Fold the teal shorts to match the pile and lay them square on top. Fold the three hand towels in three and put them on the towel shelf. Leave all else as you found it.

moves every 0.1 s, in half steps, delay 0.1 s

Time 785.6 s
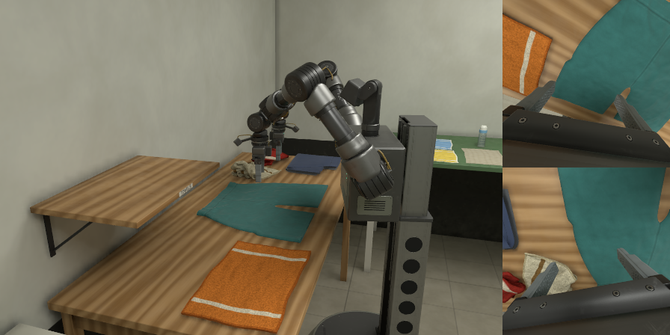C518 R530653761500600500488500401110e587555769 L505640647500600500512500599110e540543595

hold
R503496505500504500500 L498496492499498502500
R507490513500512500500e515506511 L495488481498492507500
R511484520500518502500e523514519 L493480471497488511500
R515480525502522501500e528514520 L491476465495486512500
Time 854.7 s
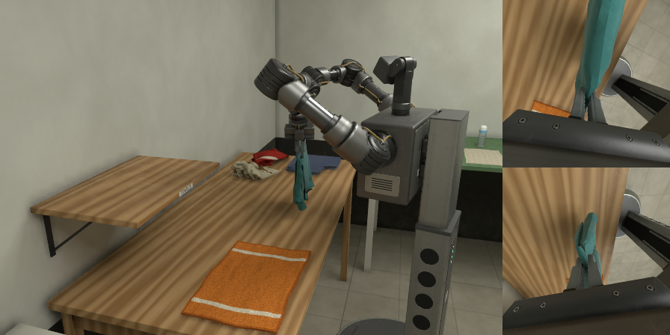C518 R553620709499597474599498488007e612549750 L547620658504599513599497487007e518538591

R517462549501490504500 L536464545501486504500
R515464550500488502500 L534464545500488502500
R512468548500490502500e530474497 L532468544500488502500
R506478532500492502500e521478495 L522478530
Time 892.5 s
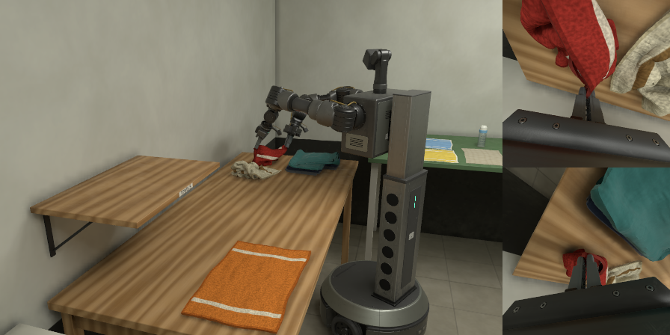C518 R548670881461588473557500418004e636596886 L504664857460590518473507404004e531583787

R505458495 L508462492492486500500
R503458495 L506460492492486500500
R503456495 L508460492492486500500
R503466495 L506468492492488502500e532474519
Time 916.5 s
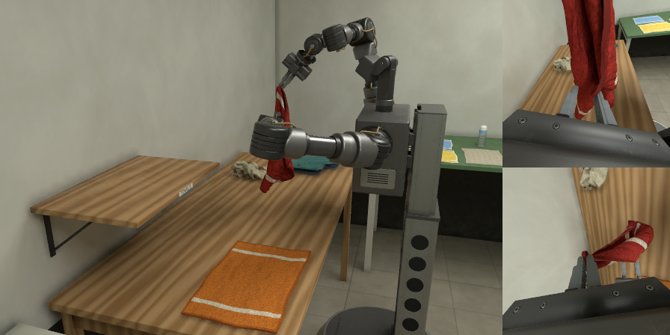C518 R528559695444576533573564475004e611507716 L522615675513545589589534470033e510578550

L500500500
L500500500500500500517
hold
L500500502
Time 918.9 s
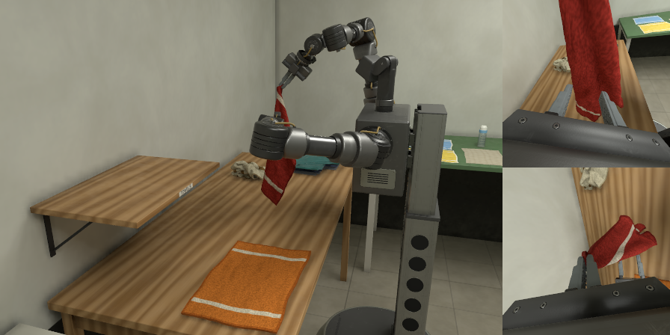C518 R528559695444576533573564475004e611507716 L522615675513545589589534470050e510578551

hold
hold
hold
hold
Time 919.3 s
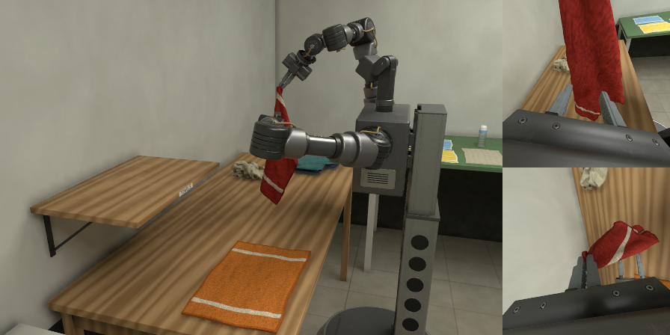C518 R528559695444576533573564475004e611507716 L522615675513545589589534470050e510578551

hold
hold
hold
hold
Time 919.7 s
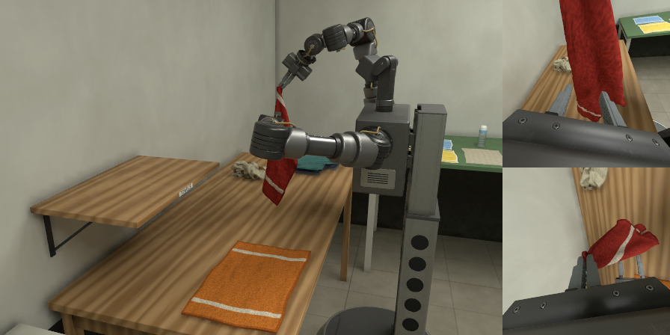C518 R528559695444576533573564475004e611507716 L522615675513545589589534470050e510578551

hold
hold
hold
hold
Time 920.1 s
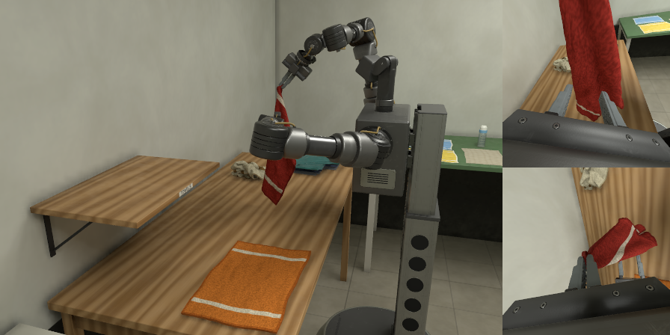C518 R528559695444576533573564475004e611507716 L522615675513545589589534470050e510578551

hold
hold
hold
hold
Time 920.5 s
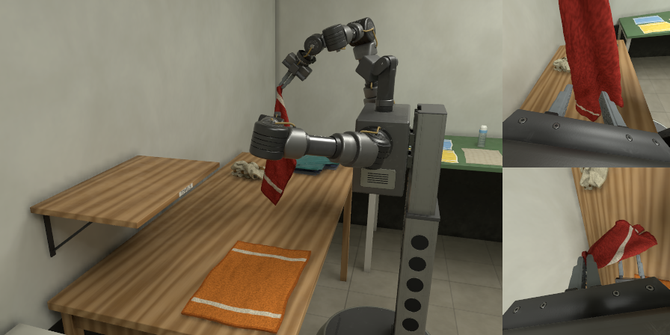C518 R528559695444576533573564475004e611507716 L522615675513545589589534470050e510578551

hold
hold
hold
hold
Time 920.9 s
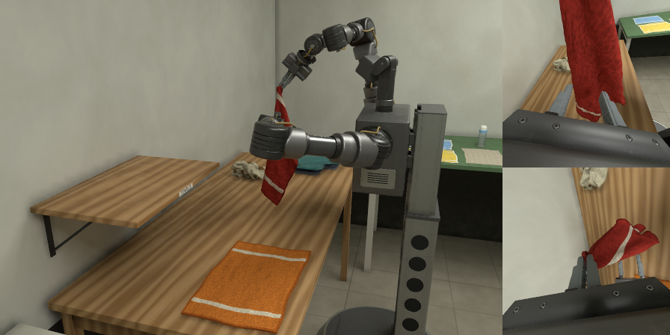C518 R528559695444576533573564475004e611507716 L522615675513545589589534470050e510578551

hold
hold
hold
hold
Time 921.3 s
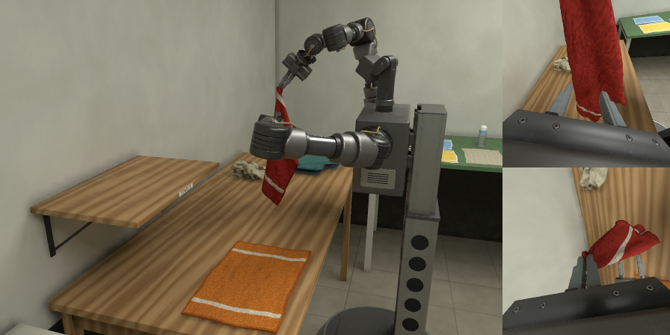C518 R528559695444576533573564475004e611507716 L522615675513545589589534470050e510578551

hold
hold
hold
hold
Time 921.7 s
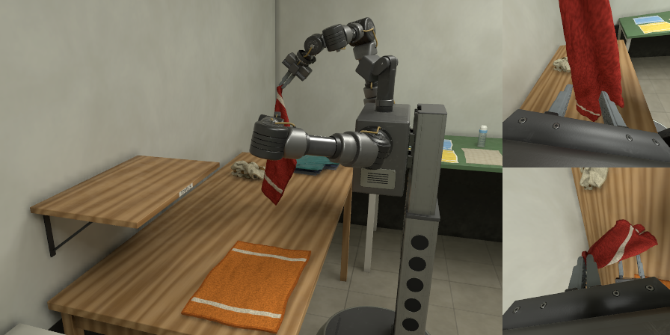C518 R528559695444576533573564475004e611507716 L522615675513545589589534470050e510578551

hold
hold
hold
hold
hold
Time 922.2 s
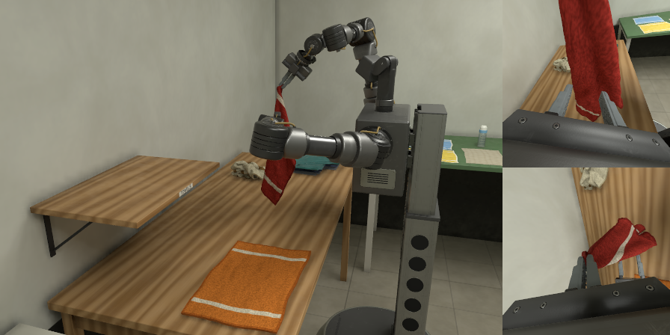C518 R528559695444576533573564475004e611507716 L522615675513545589589534470050e510578551

hold
hold
hold
hold
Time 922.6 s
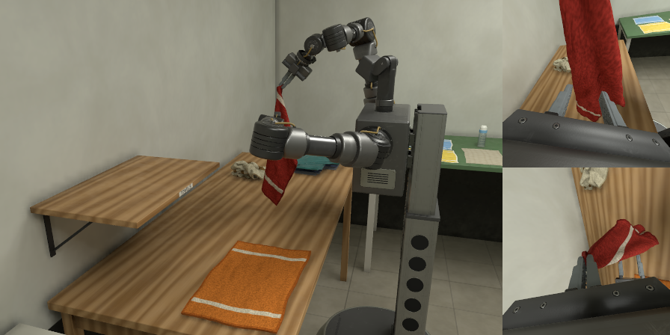C518 R528559695444576533573564475004e611507716 L522615675513545589589534470050e510578551

hold
hold
hold
hold
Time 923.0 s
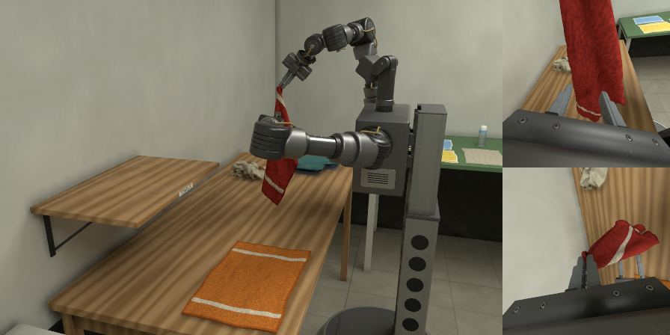C518 R528559695444576533573564475004e611507716 L522615675513545589589534470050e510578551

hold
hold
hold
hold
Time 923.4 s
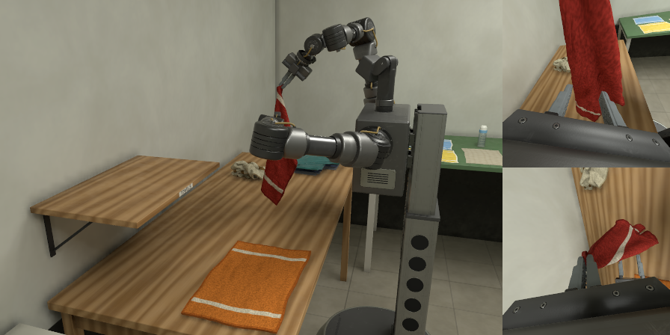C518 R528559695444576533573564475004e611507716 L522615675513545589589534470050e510578551

hold
hold
hold
hold
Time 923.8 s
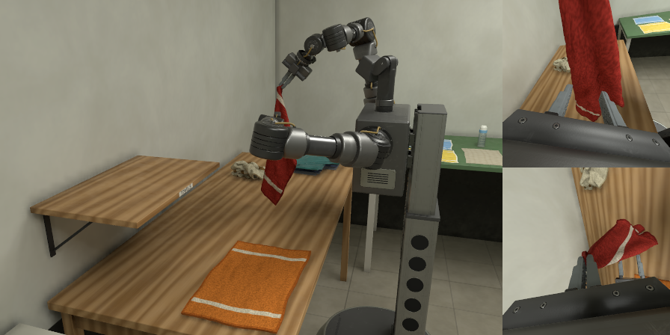C518 R528559695444576533573564475004e611507716 L522615675513545589589534470050e510578551

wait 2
R500496502503496497500 L499500488500502498500e507494488
R501494504507490496500 L497500478499502496503
R501490504509488496500 L495498470499500496500
R503490503511488495500 L495498470499500496505
R503492503511488495500 L495498472499500496500
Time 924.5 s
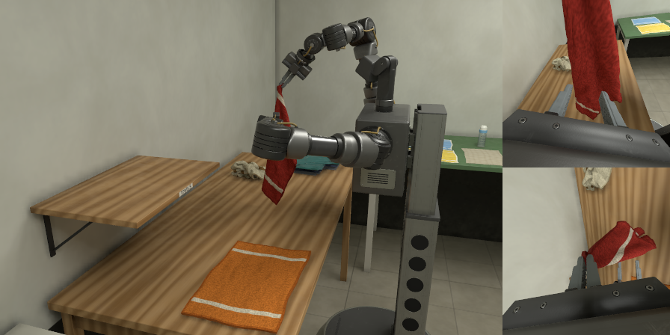C518 R529557695444576533576563484004e612507715 L521615670514545588590532469055e512578545

R501494504511486495500 L496498474499500496500
R501492504509486494500 L496498474499500496500
R501492504509488494500 L496498474499500496503
R501490504509488494500 L495498472499500496500
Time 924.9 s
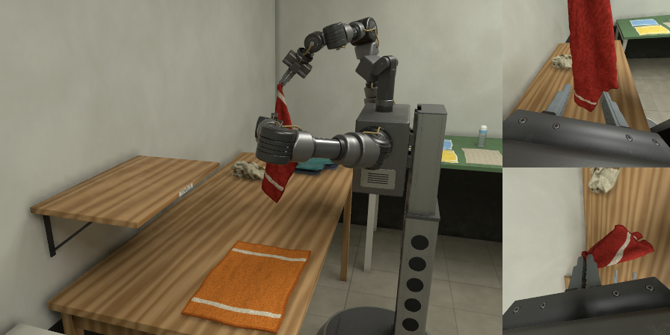C518 R529556696444576533579561494004e613507715 L520614665515545588591529469059e515579540

R501490504511486495500 L495498472499500496500
R503490503509486496500 L495498472
R503494503511486495500e513496495 L494500475497500497500
R501496504513484493500 L498500484
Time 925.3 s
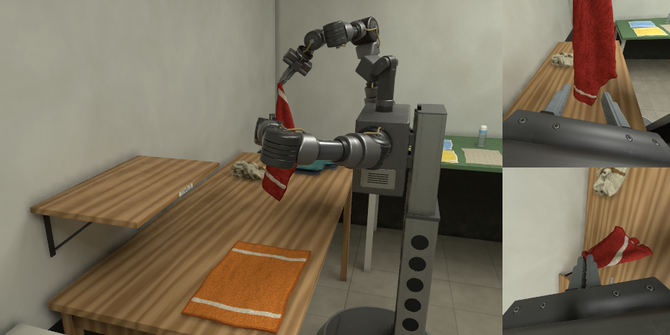C518 R529554697444576533581558506004e615506715 L519614659516545588591527469058e518580535

R500498502516480490500
R500498500516476490500 L500500500
R500500500518476489500
R500500502518476489500
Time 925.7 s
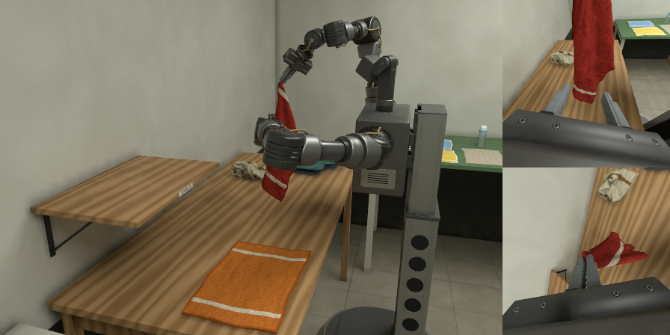C518 R529554697444576533583551524004e616506714 L519614658517546587591526469058e519580535

R502500500518476489500
R502498500518476489500
R500500500518476489500
R500500500518476489500
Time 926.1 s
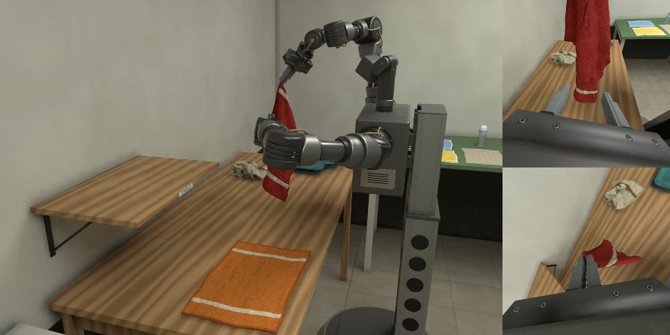C518 R529554697444576534581540543004e617506713 L519614658517546587591526469058e519580535

R500500500518476489500
R500500500518476489500
R500500500518476489500e497500505
R502500500518476489500
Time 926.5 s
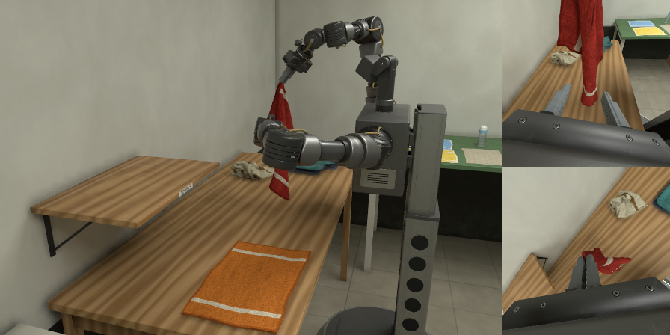C518 R529554697444576534574527561004e617506712 L519614658517546587591526469058e519580535

R500498502516476490500
R500500502516476490500
R500498500518476489500e499502502
R502500500518476489500
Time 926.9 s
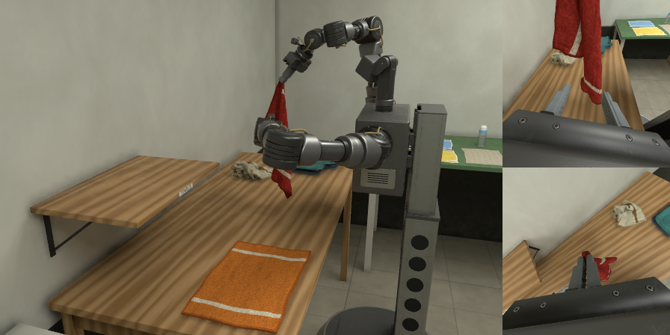C518 R529554697444576534563512577004e617506713 L519614658517546587591526469058e519580535

R500500500518476489500
R500500500518476489500
R500498500518476489500e498500500
R502498500518476489500
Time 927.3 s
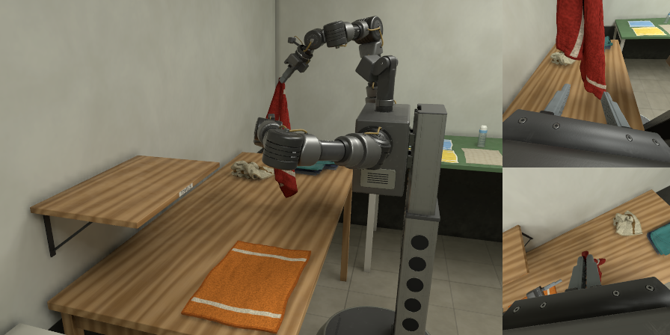C518 R529554697444576534549498587004e617506712 L519614658517546587591526469058e519580535

R500500500518476489500
R500500500518476489500
R500500500518476489500e497500505
R502500500518474489500
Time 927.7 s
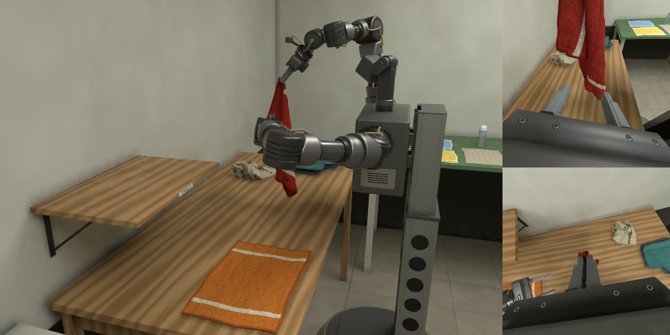C518 R529554697444576534533483593004e617505712 L519614658517546587591526469058e519580535

R500500502518476489500
R500500502518476489500
R500500500516476490500e499502502
R501500498515480492500
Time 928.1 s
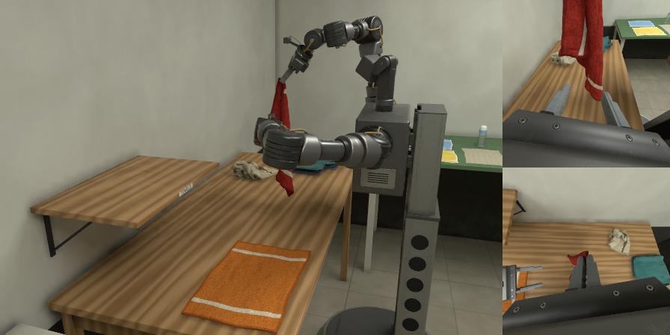C518 R529554697444576534517471594004e617505713 L519614658517546587591526469058e519580535

R500498500513484493500
R500498502511486493500
R500500500511486493500
R502500500511486493500e497500505
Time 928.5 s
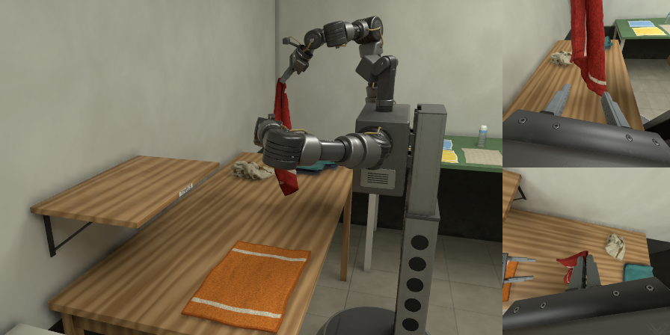C518 R529554697444576534505463593004e618506712 L519614658517546587591526469058e519580535

R502500500511486493500
R500500500511486493500
R500502502509486496500
R500508500505490497500
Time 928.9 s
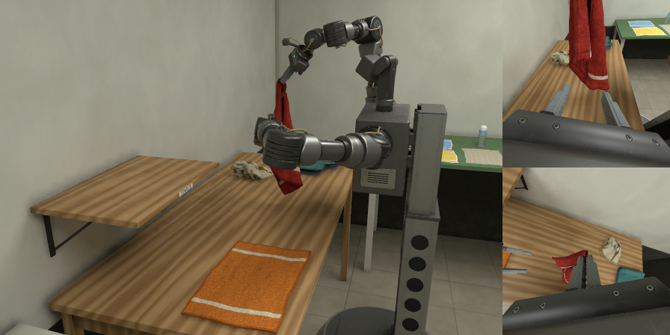C518 R529554697444576534493455589004e617505713 L519614658517546587591526469058e519580535

R502516500
R500524500
R500526500
R500524500
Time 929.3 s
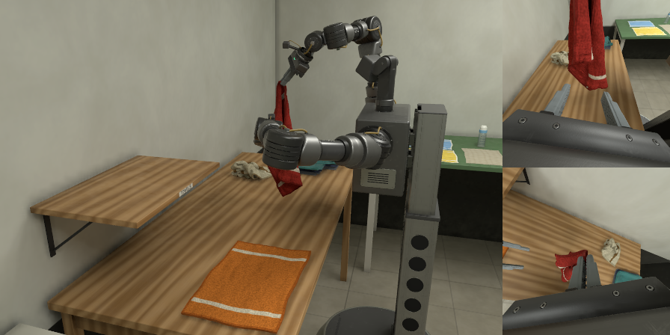C518 R529558697444576533491455589004e616506715 L519614658517546587591526469058e519580535

R502524500
R502524500
R500522500
R500514502
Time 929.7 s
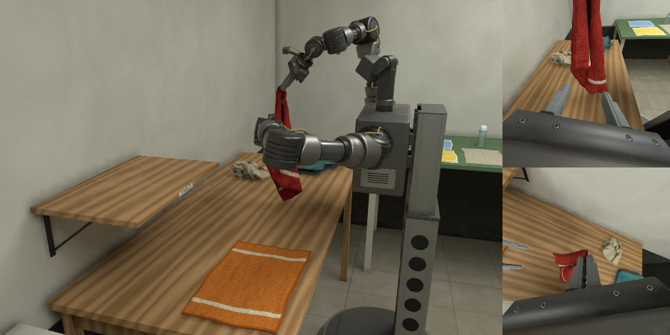C518 R529563697444576533491455589004e614506716 L519614658517546587591526469058e519580535

hold
hold
hold
hold
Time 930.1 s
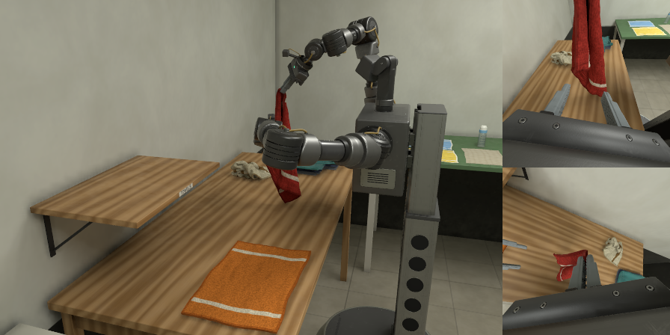C518 R529564697444576533491455589004e614506717 L519614658517546587591526469058e519580535

R500500500
hold
hold
hold
